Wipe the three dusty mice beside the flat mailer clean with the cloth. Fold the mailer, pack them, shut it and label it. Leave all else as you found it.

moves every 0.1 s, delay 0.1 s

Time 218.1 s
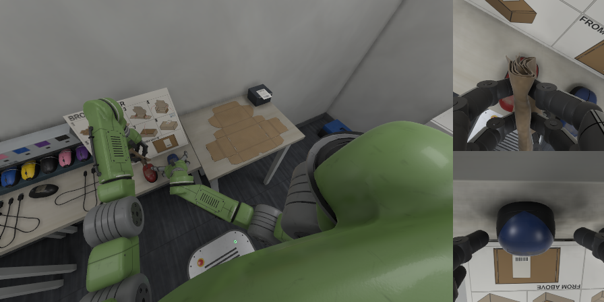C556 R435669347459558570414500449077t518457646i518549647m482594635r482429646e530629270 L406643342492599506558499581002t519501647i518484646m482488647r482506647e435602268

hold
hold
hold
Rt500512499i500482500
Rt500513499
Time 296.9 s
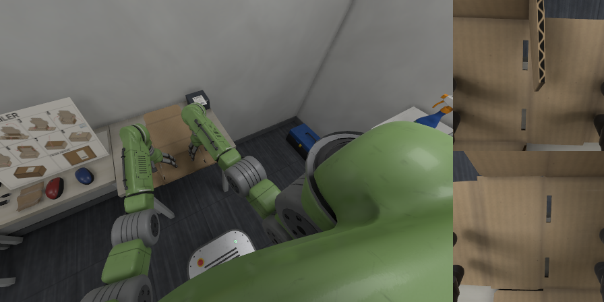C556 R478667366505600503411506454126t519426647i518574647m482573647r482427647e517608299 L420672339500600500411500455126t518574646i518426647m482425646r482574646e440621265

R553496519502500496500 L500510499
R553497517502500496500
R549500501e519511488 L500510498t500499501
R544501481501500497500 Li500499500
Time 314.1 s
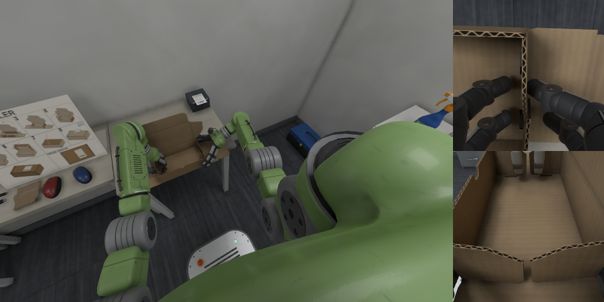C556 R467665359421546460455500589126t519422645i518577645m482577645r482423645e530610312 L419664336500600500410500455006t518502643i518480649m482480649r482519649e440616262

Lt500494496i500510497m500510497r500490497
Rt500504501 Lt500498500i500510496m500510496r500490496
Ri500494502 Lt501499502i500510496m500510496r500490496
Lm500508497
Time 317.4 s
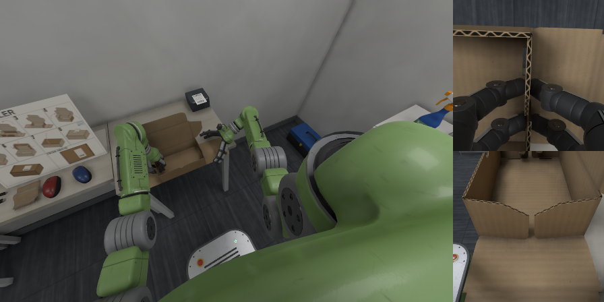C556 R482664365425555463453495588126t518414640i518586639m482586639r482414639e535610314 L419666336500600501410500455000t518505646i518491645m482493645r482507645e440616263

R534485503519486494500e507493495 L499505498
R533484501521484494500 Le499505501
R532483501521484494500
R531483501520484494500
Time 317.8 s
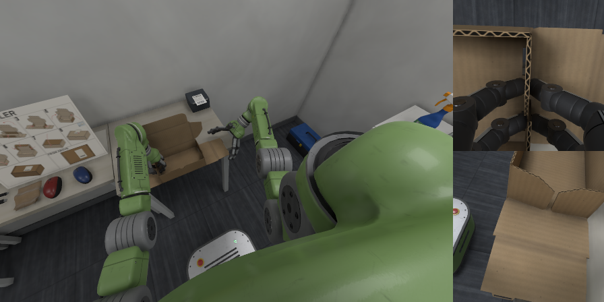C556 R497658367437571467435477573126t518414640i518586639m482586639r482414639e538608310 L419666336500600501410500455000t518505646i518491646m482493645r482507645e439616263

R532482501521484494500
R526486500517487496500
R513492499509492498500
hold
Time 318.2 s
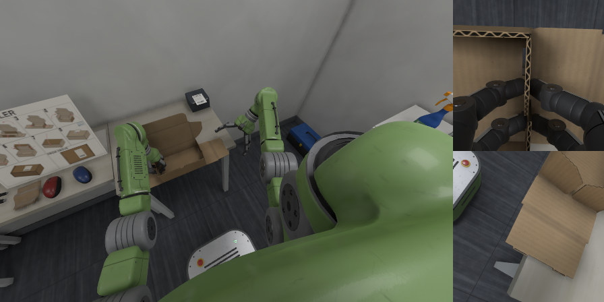C556 R507653367447581475423466554126t518414640i518586639m482586639r482414639e539607306 L419666337500600501410500455000t518505646i518491646m482493645r482507645e439616263

R499499500
hold
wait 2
R499500500
hold
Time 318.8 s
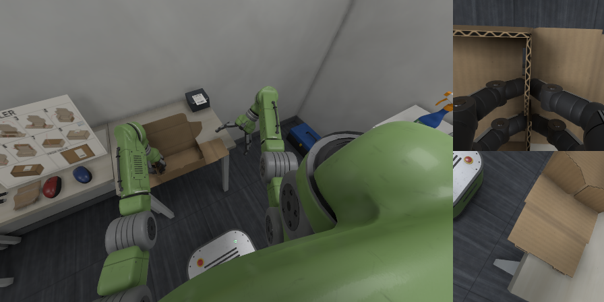C556 R507653367447581474422466553126t518414640i518586639m482586639r482414639e539606307 L419666336500600501410500455000t518505646i518491646m482493645r482507645e439616263

hold
R499499499
Lt499493497i501512495m501512494r501488494
R501501499501499500500t500504502i500497501m500498501r500502501 Lt499491496i501514494m501514493r501485493
R513510498506491499500t500509506i500492505m500492505r500507505 Lt499485492i501523488m501522487r501477487
R527522497511481499500t500512507i500489507m500488507r500511507e505506498 Lt500484491i501525486m501525485r501475485
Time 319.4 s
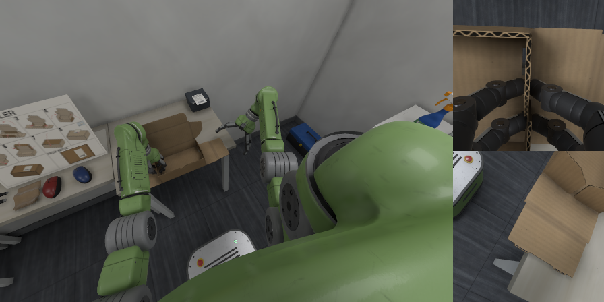C556 R509654367448582474420465548126t518418642i518583641m482584641r482416640e540607306 L419666336500600501410500455000t518505645i518491645m482494644r482507645e439616263

R534528496514475498500t500510505i500490506m500489506r500511506e506507497 Lt500484491i501526486m501525485r501475485
R534528496515474498500t500509502i500489504m500489504r500513504e506508496 Li501525486m501524486r501475486
R531528496515474499500i500488501m500490501r500512501 Li501525486m501524486r501475486
R527528496514476500500i500494500m500494500r500506500
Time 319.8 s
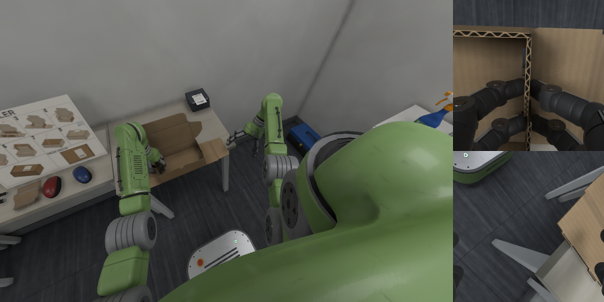C556 R523666366459587475409460510122t518431647i518569647m482569647r482432647e542611305 L419665336500600501410500455000t518505645i518492645m482494644r482507644e439616263

R515531496508482503500t500502500i500496500m500496500r500505500
R502535496500489507500i500497500m500496500r500503500
R492536497495495510500t500503500
R487534496494498510500t500503500
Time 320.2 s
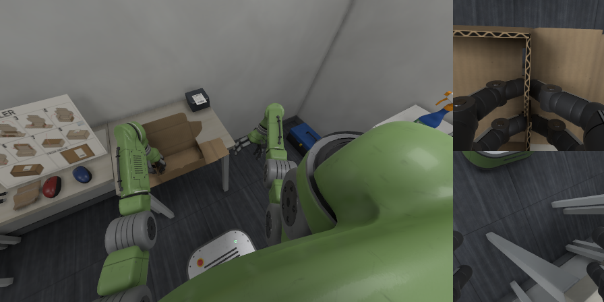C556 R526680365456584470413451491115t518433647i518564647m482563647r482437647e544618307 L419665336500600501410500455000t518505645i518492645m482494644r482507644e439616263

R481522493496500507500t500501500i500498500m500498500r500503500
R476506490t500507501i500488502m500488502r500512502
R480483491503501495500t500501500i500499500m500499500r500501500
R487464495508501489500t500501499i500503499m500503499r500497499
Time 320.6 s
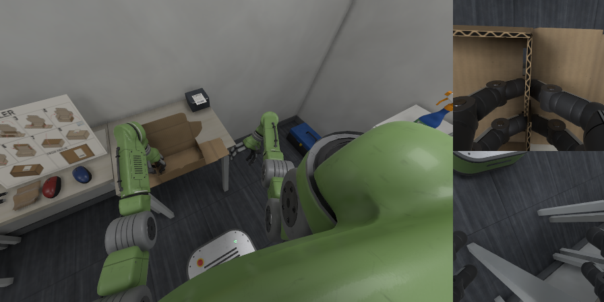C556 R518683361452582468415448493103t518439648i518557648m482557648r482443648e542620305 L419665336500600501410500455000t518505645i518492645m482494644r482507644e439616262

R491454496511502485500i500506499r500494499
R491453495513501484500m500506499
R488454495514498483500r500498500
R484456496514494483500m500504499
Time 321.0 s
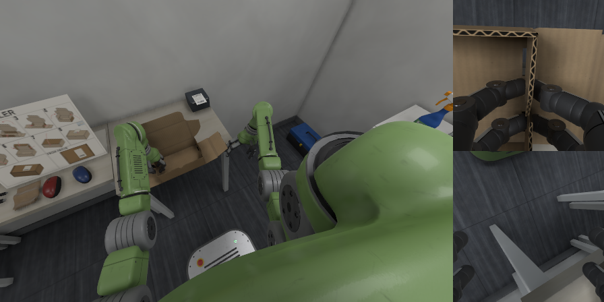C556 R515665361472595485406470486110t518437646i518563647m482562647r482437647e537616294 L419665336500600501410500455000t518505645i518492645m482494644r482507644e439616263

R479460496512488483500
R474464497511484484500m500503499e484491498 Le500501499
R470469496508483487500
R468475493506485491500
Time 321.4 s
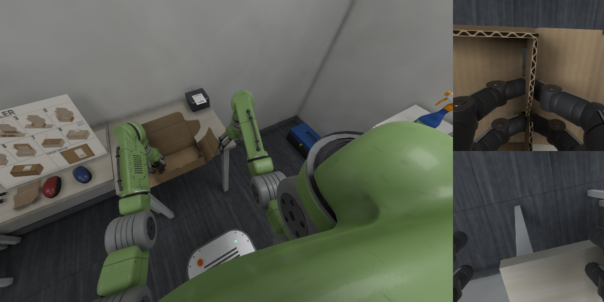C556 R506650360495600498407494465110t518437646i518563647m482564646r482437647e531611291 L419665336500600501410500455000t518505645i518492645m482494644r482507644e439616263

R467483489503490495500
R468489486501495498500m500501500
R478494489 Li501524487m501524486r501475485
R492500495499499500500
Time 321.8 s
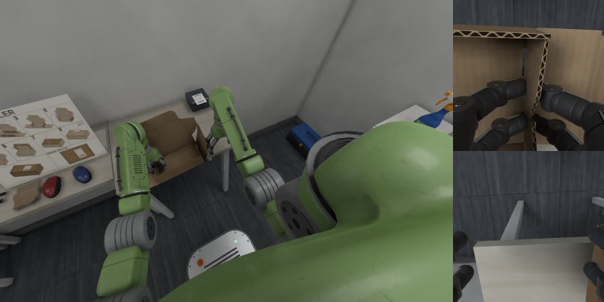C556 R495644355500600501410500456110t518437646i518563647m482562647r482437647e527607290 L419665336500600501410500456000t518506645i518493644m482494644r482507645e439616263

R511511505498500503500 Li501523489m501524487r501474485
R528521514496500507500
R537526518495500510500m500503499
R539527519495500510500e516508509 L501505499
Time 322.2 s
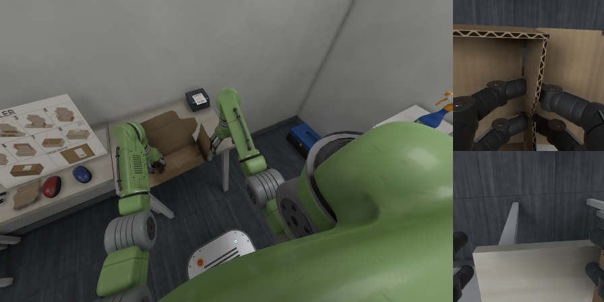C556 R503651360492600495411490456110t518437646i518563647m482564646r482437647e531611292 L419665337500600501410500456000t518505645i518492645m482494644r482507645e440616263

R538527518496500509500e515505510
R535526519497500509500m500499500e514507515 Le500501500
R518519526498500506500m500498500 Li501524487m501524486r501474485
R499510535499500503500
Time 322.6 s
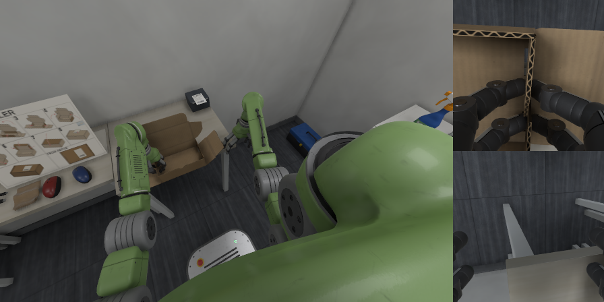C556 R515661368479597489413477457110t518437646i518563647m482564646r482437647e535613299 L419665337500600501410500455000t518505645i518492645m482494644r482507644e439615263

R486503541
R481500539
R485498526
R493498510
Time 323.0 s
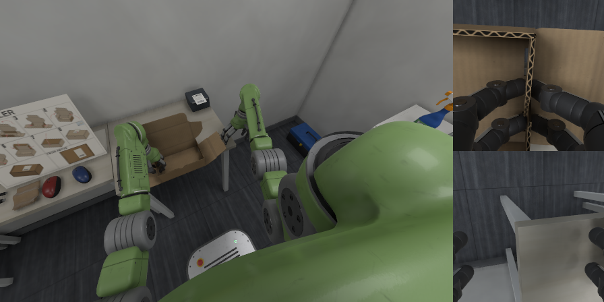C556 R510662383478597488413476457110t518437646i518563647m482563646r482437647e533610314 L419665336500600501411500455000t518505645i518492645m482494644r482507644e440615262

hold
hold
R492499493500501500500t500502500i500498500m500496500r500502500 Le499496499
R484496487501502499500t500505500i500495500m500494500r500505500 Lt500481489i501528483m501529482r501471481
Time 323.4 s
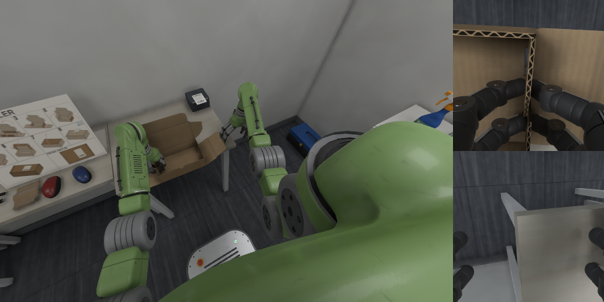C556 R509663382478597489413476457109t518438646i518563647m482562646r482437647e532610313 L419666336500600501410500455000t518505645i518492645m482494644r482507644e439615262

R476482484503501495500m500494500r500505500 Lt500480489i501529483m501529481r501470481
R471468484504500491500i500495500m500494500r500505500 Lt500480488r501470480
R465460484506500488500t500502500i500495500m500494500r500505500
R462466482506500487500t500502500i500495500m500494500r500505500
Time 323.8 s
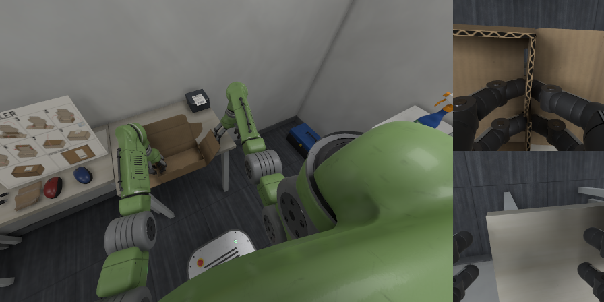C556 R498654376489599495410488457098t518442646i518557647m482554646r482444646e526607307 L419667336500600501410500455000t518505645i518492645m482494644r482507644e440616262

R458474480504500490500t500503500i500495500m500494500r500505500
R457483479502500493500t500504500i500495500m500494500r500505500
R460488480t500504500i500495500m500494500r500505500
R463494481t500504500i500496499m500495500r500505500 Lt501478487i500529482m500528483r500470482
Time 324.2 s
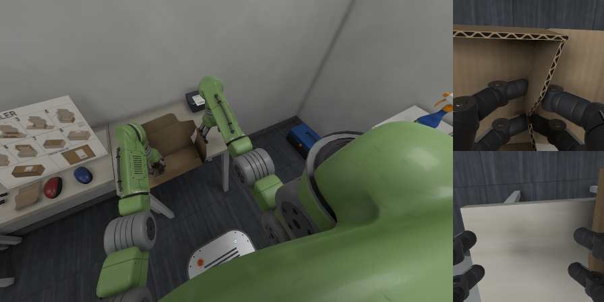C556 R483644370498600500409499458083t518447646i518545647m482543647r482449646e518601304 L418667336499600501411499455000t518508646i518495644m482496643r482509645e439616263

R464503481502499499500t500504500i500496499m500495500r500506500
R463511481504499498500t500505500i500496499m500495499r500505500
R464519481505499497500t500505500i500496499m500495499r500505500 L506508500499500498500
R470519486506500496500t500506500i500495500m500495500r500505500
